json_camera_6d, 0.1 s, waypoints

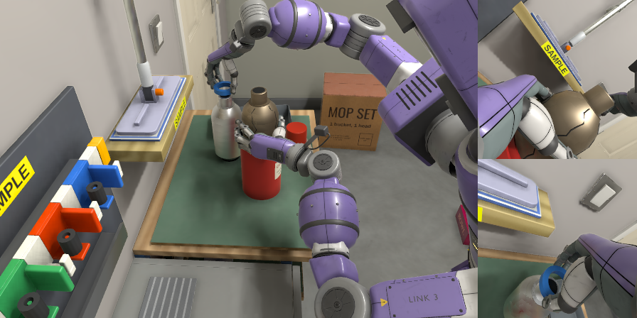R -44 -202 1035, 6 78 63, -81 -33 48, 52, tips 16 14 124, 21 79 125, 4 82 125, -12 75 122. L 50 -91 929, -16 -61 77, 99 -14 9, 89, tips 15 9 124, 20 -97 127, 4 -93 126, -13 -93 122. Base. Camera 1575, -5 -78 -63
{"right": {"position": [-0.044, -0.202, 1.035], "rotation": [-0.583, 0.534, -0.612, -0.810, -0.330, 0.484], "gripper": 0.052, "thumb": [0.016, 0.014, 0.124], "index": [0.021, 0.079, 0.125], "middle": [0.004, 0.082, 0.125], "ring": [-0.012, 0.075, 0.122]}, "left": {"position": [0.050, -0.091, 0.929], "rotation": [-0.053, -0.778, -0.627, 0.985, -0.142, 0.093], "gripper": 0.089, "thumb": [0.015, 0.009, 0.124], "index": [0.020, -0.097, 0.127], "middle": [0.004, -0.093, 0.126], "ring": [-0.013, -0.093, 0.122]}, "base": [0.000, 0.000, 0.000]}

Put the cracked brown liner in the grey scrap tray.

{"right": {"position": [-0.044, -0.198, 1.038], "rotation": [-0.577, 0.536, -0.617, -0.815, -0.329, 0.477], "gripper": 0.038, "thumb": [0.018, 0.056, 0.111], "index": [0.020, 0.053, 0.119], "middle": [0.005, 0.066, 0.121], "ring": [-0.012, 0.070, 0.121]}, "left": {"position": [0.051, -0.090, 0.928], "rotation": [-0.054, -0.782, -0.621, 0.985, -0.144, 0.096], "gripper": 0.074, "thumb": [0.018, -0.041, 0.123], "index": [0.020, -0.077, 0.129], "middle": [0.004, -0.080, 0.125], "ring": [-0.012, -0.086, 0.122]}, "base": [0.000, 0.000, 0.000]}
